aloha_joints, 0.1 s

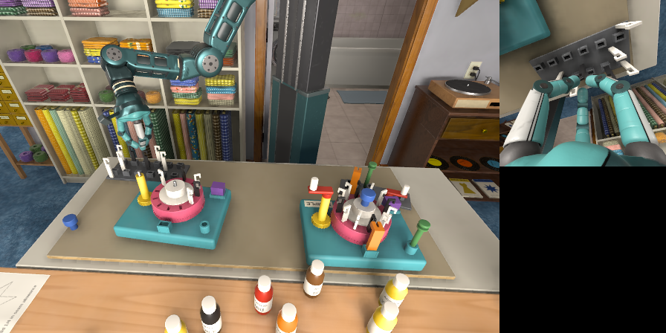R joints 3 26 78 42 -105 93, 516 46 120, 0 1 -100, 7 -100 -1, 12, tips 0 -14 152, 13 7 152, -13 7 152. Torso joints 839. Base. Camera 570 830 559, -39 -70 -59, -87 49 0
[0.059, 0.446, 1.369, 0.728, -1.840, 1.630, 0.08, 0.000, -0.014, 0.152, 0.013, 0.007, 0.152, -0.013, 0.007, 0.152, 0.839, 0.000, 0.000, 0.000]

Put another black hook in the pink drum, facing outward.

[0.057, 0.445, 1.335, 0.722, -1.814, 1.609, 0.08, 0.000, -0.014, 0.152, 0.013, 0.008, 0.152, -0.013, 0.007, 0.152, 0.839, 0.000, 0.000, 0.000]
